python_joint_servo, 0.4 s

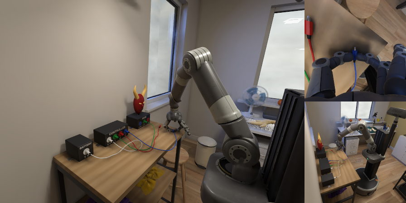R joints 3 30 -42 111 7 49 86, 456 -338 854, -1 -14 -99, -89 -46 7, 5, tips 0 -16 156, 30 113 166, 0 12 159, -30 110 168. Torso joints 657. Base. Camera 128 614 1342, 47 -85 -25, -87 -50 5
arm.servo_j([0.048, 0.528, -0.730, 1.944, 0.129, 0.848, 1.493])
arm.gripper.move(0.005)
arm.move_thumb(0.000, -0.016, 0.156)
arm.move_index(0.030, 0.113, 0.166)
arm.move_middle(0.000, 0.012, 0.159)
arm.move_ring(-0.030, 0.110, 0.168)
torso.move(0.657)
base.move(0.000, 0.000, 0.000)

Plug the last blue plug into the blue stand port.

arm.servo_j([0.036, 0.510, -0.742, 1.944, 0.112, 0.860, 1.494])
arm.gripper.move(0.000)
arm.move_thumb(0.000, 0.002, 0.145)
arm.move_index(0.030, 0.102, 0.173)
arm.move_middle(0.000, -0.016, 0.140)
arm.move_ring(-0.030, 0.103, 0.173)
